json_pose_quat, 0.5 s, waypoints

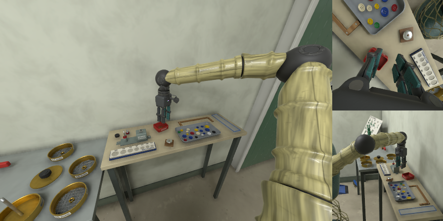R 666 -247 122, 2 1 -100, -53 85 0, 38. Camera 134 -36 464, 82 -35 -46, -39 -92 0
{"arm": {"position": [0.666, -0.247, 0.122], "rotation": [0.009, -0.275, 0.961, 0.001], "gripper": 0.038}}

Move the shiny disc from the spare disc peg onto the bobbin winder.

{"arm": {"position": [0.577, -0.245, 0.080], "rotation": [0.005, -0.514, 0.858, -0.002], "gripper": 0.046}}
